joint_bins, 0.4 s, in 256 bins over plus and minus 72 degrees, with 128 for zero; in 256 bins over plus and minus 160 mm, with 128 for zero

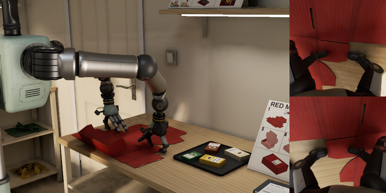R joints 85 29 -116 72 -55 10 49, 606 -193 4, 1 16 -99, 5 99 16, 48, tips 0 -34 128, 23 101 131, 0 32 131, -23 102 129. L joints 88 22 -124 65 -51 19 46, 623 176 5, -2 -16 -99, 6 98 -16, 48, tips 0 34 128, 23 -103 129, 0 -31 130, -23 -103 129. Torso joints 847. Base. Camera -553 -1476 685, 63 74 -24, 75 -66 -3

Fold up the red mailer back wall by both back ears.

130 129 129 132 126 127 130 76 128 129 129 128 128 128 128 128 128 128 128 128 130 129 129 132 126 127 129 75 128 128 128 128 128 128 128 128 128 128 128 128 128 128 128 128
